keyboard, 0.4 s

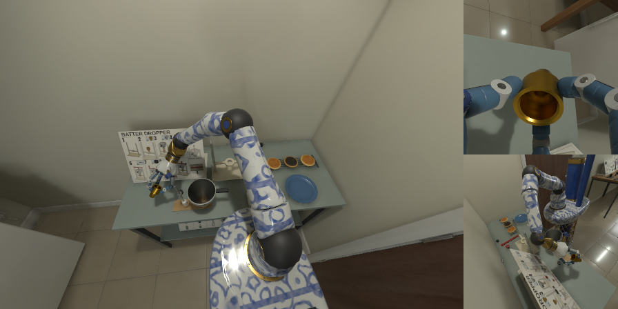R -345 651 325, -50 63 -59, -87 -31 39, 37, tips 0 -27 145, 22 13 145, -23 14 146. Base. Camera 805, 0 78 63, 100 0 0

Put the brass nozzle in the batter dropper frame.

> d79 r36 w29 i13 e2 l12 x15
